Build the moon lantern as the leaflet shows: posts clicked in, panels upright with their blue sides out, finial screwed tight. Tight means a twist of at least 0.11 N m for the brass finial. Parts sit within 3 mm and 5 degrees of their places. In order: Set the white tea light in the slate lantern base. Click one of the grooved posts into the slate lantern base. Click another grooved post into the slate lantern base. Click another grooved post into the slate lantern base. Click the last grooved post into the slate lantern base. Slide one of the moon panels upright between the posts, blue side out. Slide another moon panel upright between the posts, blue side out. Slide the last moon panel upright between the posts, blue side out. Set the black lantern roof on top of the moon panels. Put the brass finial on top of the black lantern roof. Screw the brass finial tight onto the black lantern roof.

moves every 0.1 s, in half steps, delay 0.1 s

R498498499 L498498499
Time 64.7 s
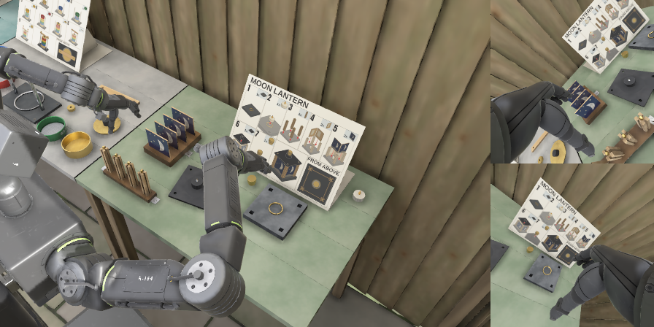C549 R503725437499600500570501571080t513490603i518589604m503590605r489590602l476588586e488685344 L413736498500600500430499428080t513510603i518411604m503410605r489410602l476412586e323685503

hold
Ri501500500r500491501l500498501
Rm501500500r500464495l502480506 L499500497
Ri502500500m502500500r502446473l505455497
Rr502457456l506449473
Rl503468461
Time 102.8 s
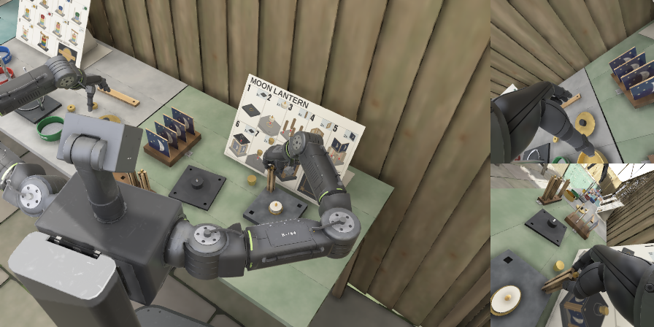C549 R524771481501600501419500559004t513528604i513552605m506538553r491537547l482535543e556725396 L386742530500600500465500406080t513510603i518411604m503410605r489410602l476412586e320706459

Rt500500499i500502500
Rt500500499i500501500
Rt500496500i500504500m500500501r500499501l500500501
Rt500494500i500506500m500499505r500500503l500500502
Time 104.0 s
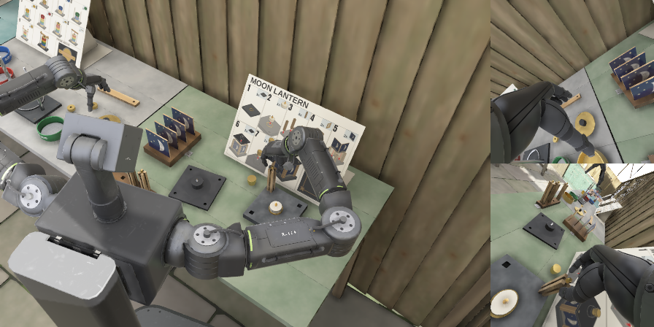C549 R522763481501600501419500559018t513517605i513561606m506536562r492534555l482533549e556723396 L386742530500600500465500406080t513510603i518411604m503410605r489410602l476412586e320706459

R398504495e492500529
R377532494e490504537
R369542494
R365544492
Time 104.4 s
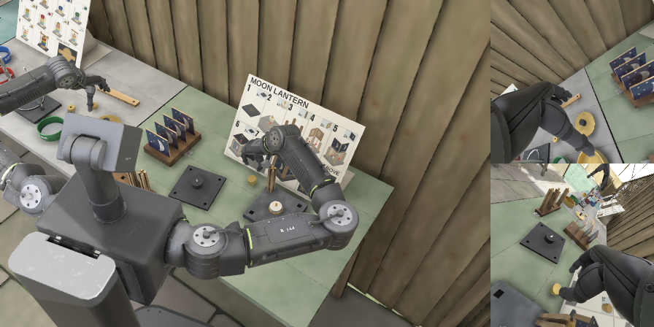C549 R503766481501600501419501559018t513517605i513561606m506536562r492534555l482533549e555723402 L386742530500600500465500406080t513510603i518411604m503410605r489410602l476412586e320706459

R365544492
R367544493
R367546493
R367546493501498503500
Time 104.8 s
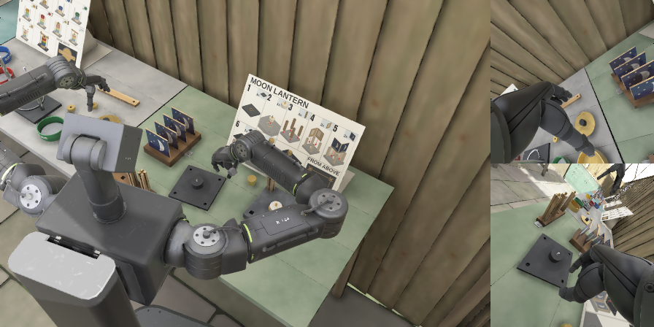C549 R480774480501600500419501559018t513517605i513561606m506536562r492534555l482533549e550727413 L386742530500600500465500406080t513510603i518411604m503410605r489410602l476412586e320706459

R367546493e445530581
R375548494
R390552494
R422554495
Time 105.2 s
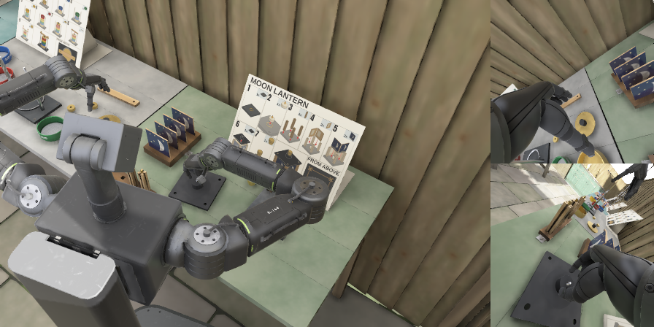C549 R459783479501600500419500558018t513517605i513561606m506536562r492534555l482533549e540733426 L386742530500600500465500406080t513510603i518411604m503410605r489410602l476412586e320706459

R453552495
R480538495
hold
R501506498
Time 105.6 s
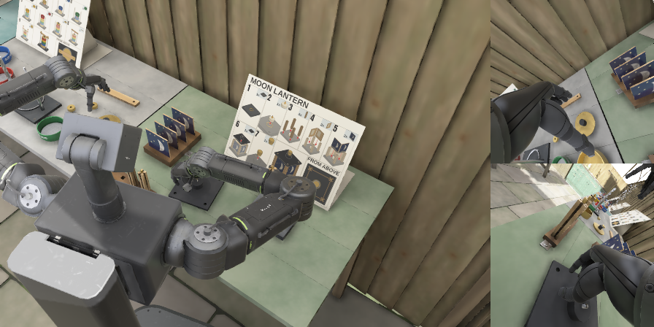C549 R452790479500600501419500558018t513517605i513561606m506536562r492534555l482533549e536738429 L386742530500600500465500406080t513510603i518411604m503410605r489410602l476412586e320706459

hold
hold
hold
R501496498 L501496498
R501490498e499488502 L501490498e501488503
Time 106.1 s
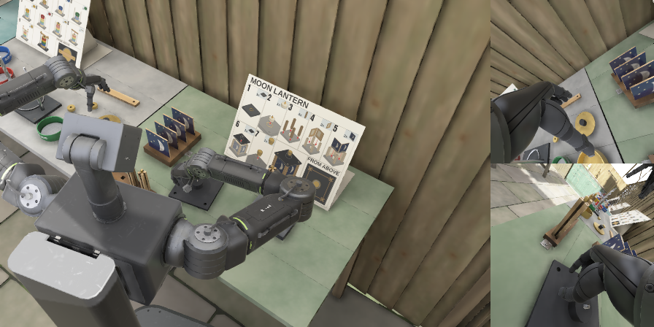C549 R453790479500600501419500558018t513517605i513561606m506536562r492534555l482533549e536738429 L386742530500600500465500406080t513510603i518411604m503410605r489410602l476412586e320706459

R501480498e499476502 L501478498e501478503
R501468498e499466502 L501466496e501464503
R501456496e499456502 L501456496e501454503
R501446496e499448502 L501444496e503446503
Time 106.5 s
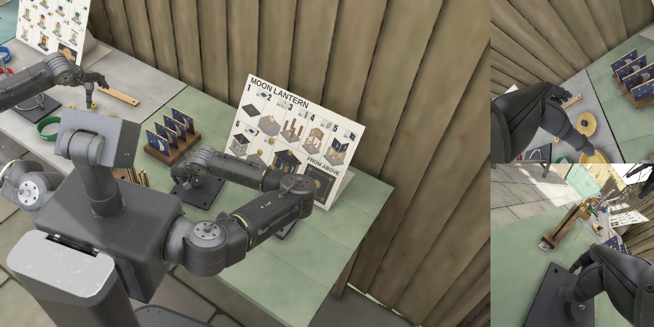C549 R452784479500600501419500558018t513517605i513561606m506536562r492534555l482533549e536733429 L386736530500600500465500406080t513510603i518411604m503410605r489410602l476412586e320701459

R501436496e501442503 L501434496e503442503
R501438498e499446502 L501438496e503446503
R501440498e499446502 L501440496e503446503
R501444498e499448502 L501444498e503446503
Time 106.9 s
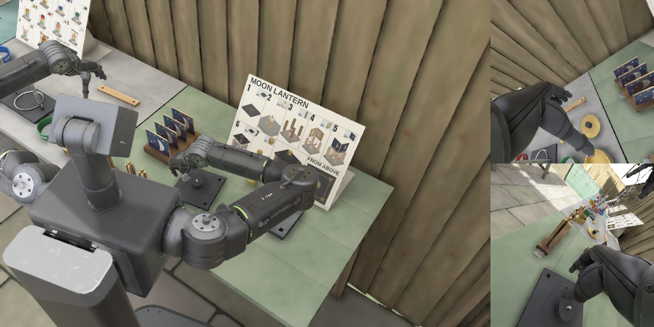C549 R452775479500600501419500558018t513517605i513561606m506536562r492534555l482533549e537723429 L386727530500600500465500406080t513510603i518411604m503410605r489410602l476412586e320692459

R501452498e500452500 L501450498e501450503
R501452496e500452500 L501450498e501450503
R503450497e500450500 L501448496e501450503
R503448497e500450500 L501448496e501448503
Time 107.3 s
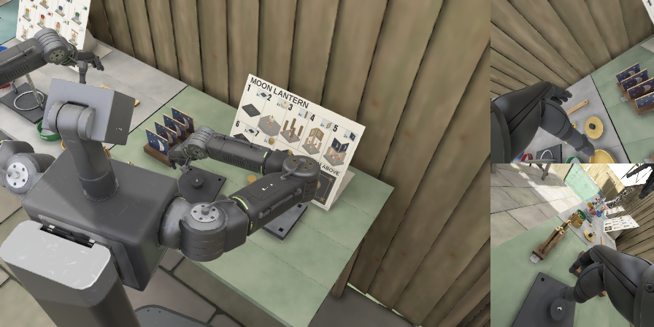C549 R453765479500600501419500558018t513517605i513561606m506536562r492534555l482533549e537714429 L386717530500600500465500406080t513510603i518411604m503410605r489410602l476412586e320684459

R501448498e499450502 L501448496e501448503
R501450498e497452501 L501450496e501450503
R501448498e497450501 L501448496e503448503
R501446498e500448500 L501446496e503446503
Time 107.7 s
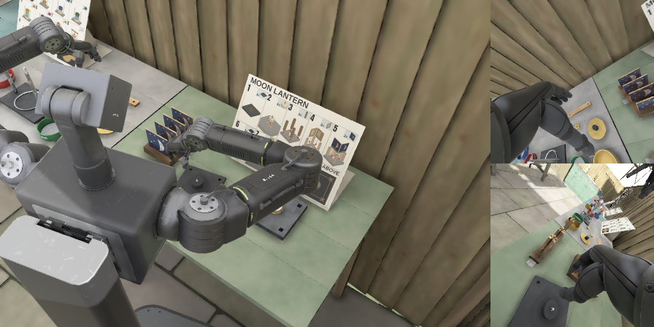C549 R453757479500600501419500558018t513517605i513561606m506536562r492534555l482533549e537706429 L386709530500600500465500406080t513510603i518411604m503410605r489410602l476412586e320675459

R501448496e499448502 L501446496e503446503
R501450496e499452502 L501450496e503450503
R501456496e500456500 L501456498e503454503
R501454498e498456499 L501454498e503454503
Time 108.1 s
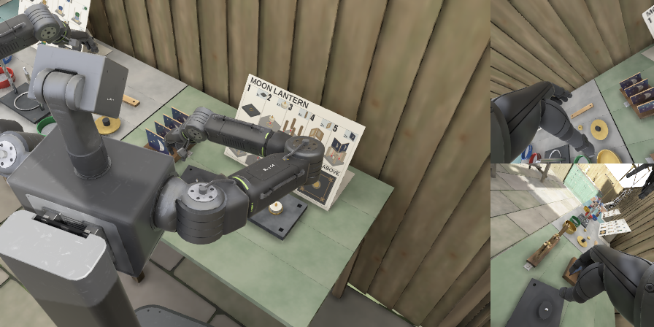C549 R453749479500600501419500558018t513517605i513561606m506536562r492534555l482533549e537697429 L386701530500600500465500406080t513510603i518411604m503410605r489410602l476412586e320667459

R501450498e497450501 L501448498e503448503
R501446498e499448502 L501446496e501446503
R501450496e500450500 L501448496e501448503
R501448496e500450500 L501448496e503446503
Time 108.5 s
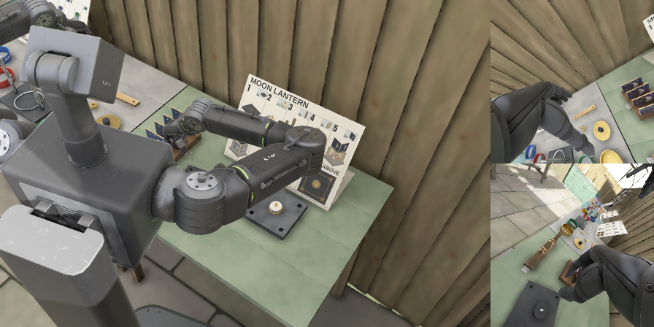C549 R452740479500600501419500558018t513517605i513561606m506536562r492534555l482533549e537689429 L386692530500600500465500406080t513510603i518411604m503410605r489410602l476412586e320658459

R501450496e500450500 L501448496e503448503
R501450498e499450502 L503450497e503448503
R501458496e497456501 L503456497e501452503
R501466498e498462499 L501466496e501456503
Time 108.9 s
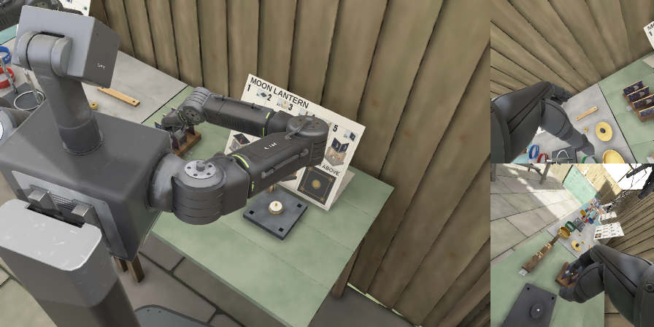C549 R452732479500600501419500558018t513517605i513561606m506536562r492534555l482533549e537680429 L386684530500600500465500406080t513510603i518411604m503410605r489410602l476412586e320650459

R501480496e498474499 L501478496
Re498488499
hold
hold
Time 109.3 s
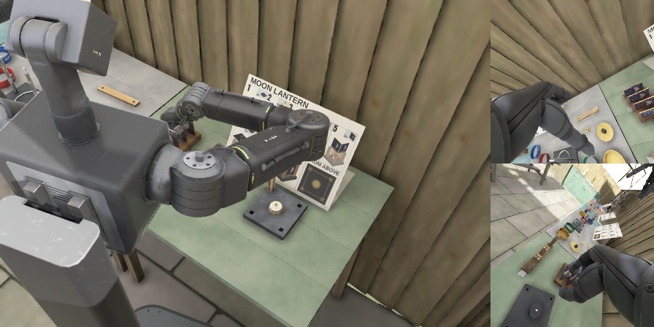C549 R452730479500600501419500558018t513517605i513561606m506536562r492534555l482533549e536677429 L386682530500600500465500406080t513510603i518411604m503410605r489410602l476412586e320646459

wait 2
R491508497
R478524497
R461544495
R447560495
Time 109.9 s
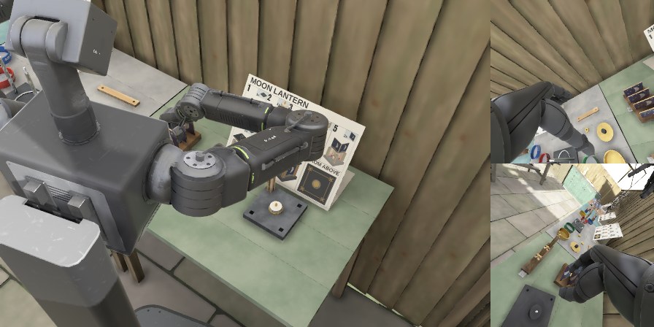C549 R450732479500600501419500558018t513517605i513561606m506536562r492534555l482533549e534680430 L386682530500600500465500406080t513510603i518411604m503410605r489410602l476412586e320646459

R433572492500500500500
R425582491
R420588492
R420588492
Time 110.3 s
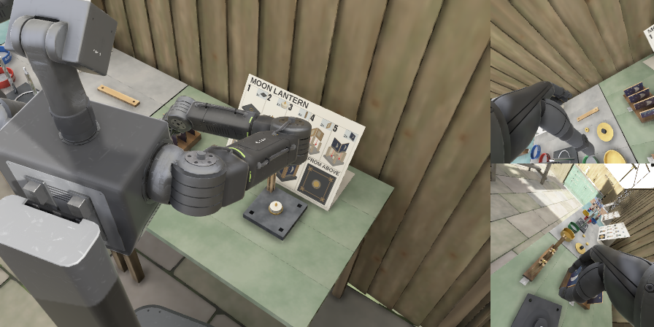C549 R439745478500600500419500558018t513517605i513561606m506536562r492534555l482533549e523690434 L386682530500600500465500406080t513510603i518411604m503410605r489410602l476412586e320646459

R429580493
R437568491
R454552493
R468534494
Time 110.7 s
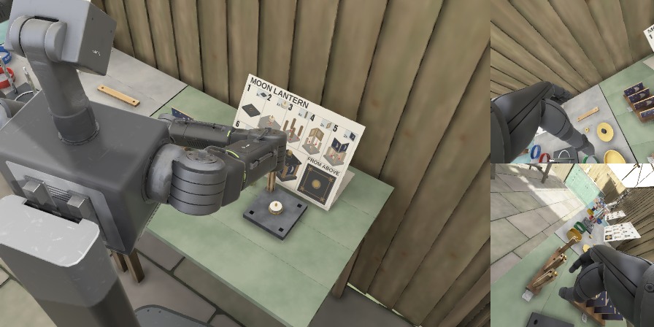C549 R426760478500600500419501558018t513517605i513561606m506536562r492534555l482533549e512699435 L386682530500600500465500406080t513510603i518411604m503410605r489410602l476412586e320646459

R482518496
R493508496499500502500
R499502497
Re500494506
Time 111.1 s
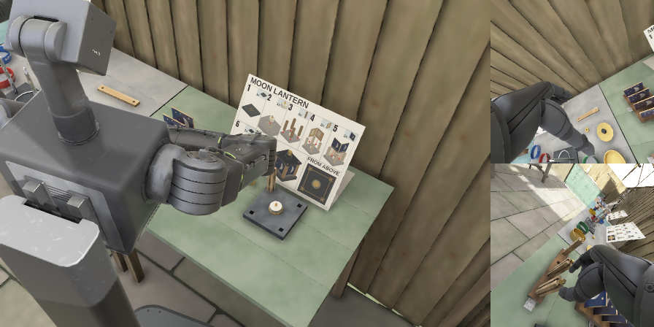C549 R423762477500600500419500558018t513517605i513561606m506536562r492534555l482533549e510701435 L386682530500600500465500406080t513510603i518411604m503410605r489410602l476412586e320646459

hold
hold
hold
R501510496
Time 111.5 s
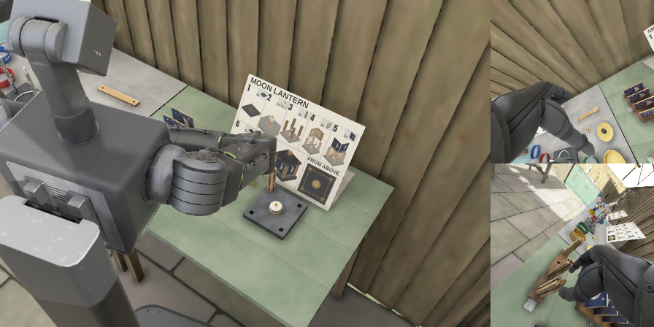C549 R423762477500600499419500558018t513517605i513561606m506536562r492534555l482533549e510701436 L386682530500600500465500406080t513510603i518411604m503410605r489410602l476412586e320646459

R501522496
R501534496
R501540498502498501500
R501536498
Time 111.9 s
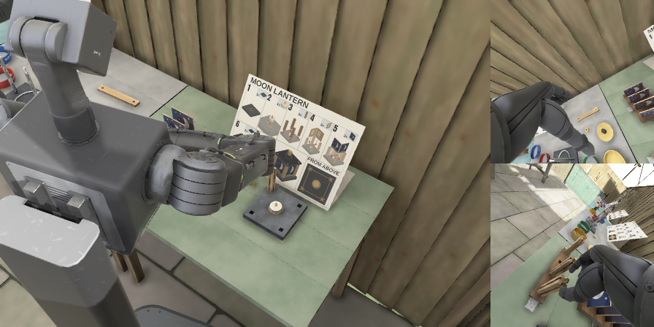C549 R423767477500600499419500558018t513517605i513561606m506536562r492534555l482533549e508703435 L386682530500600500465500406080t513510603i518411604m503410605r489410602l476412586e320646459

R499528497
R499516496
hold
hold
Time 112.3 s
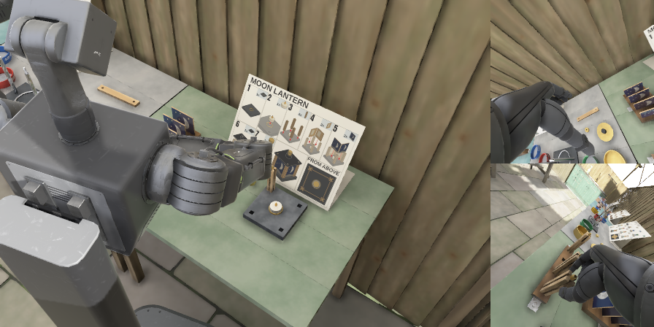C549 R423771477500600500418500557018t513517605i513561606m506536562r492534555l482533549e507705434 L386682530500600500465500406080t513510603i518411604m503410605r489410602l476412586e320646459

Rt500504500i500496500
Rt500506500i500493500
hold
Rt500505500i500493500
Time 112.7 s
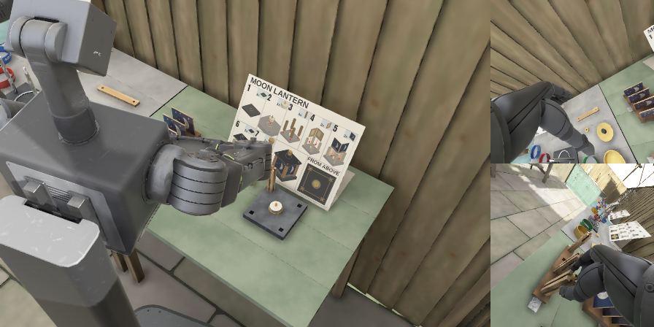C549 R423771477500600500418500557011t513522605i513555606m506536562r492534555l482533549e507705434 L386682530500600500465500406080t513510603i518411604m503410605r489410602l476412586e320646459

Rt500505500i500493500
Rt499505500i500493500
Rt500505499i501494498
Rt501510497i502489496m500500498r500500498l501500499
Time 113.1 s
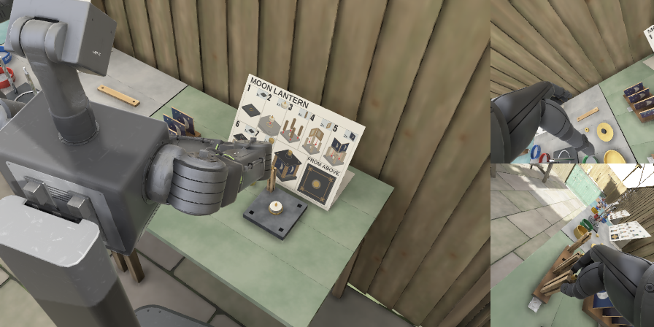C549 R423771477500600500418500557008t512524605i513552607m506536562r492534555l482533549e507705434 L386682530500600500465500406080t513510603i518411604m503410605r489410602l476412586e320646459

R503500499t502516494i503484493m500500497l501500498
Rr500500497
Rt502518494i503484494m500500497l500500498
Rt502517495i502484494m500500497r500500498l500500498
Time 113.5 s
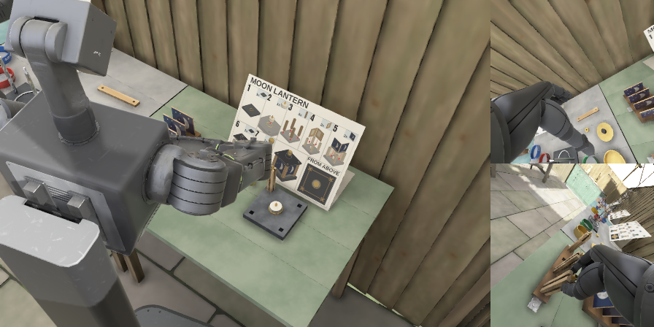C549 R423772477500600500418500557006t513525604i514551605m506536560r492534553l482533548e507705434 L386682530500600500465500406080t513510603i518411604m503410605r489410602l476412586e320646459

R501496496r500500498
R501482496m500500497r500500498l500500498
R508466494
R535458489498500499500m500500497r500500498l500501498
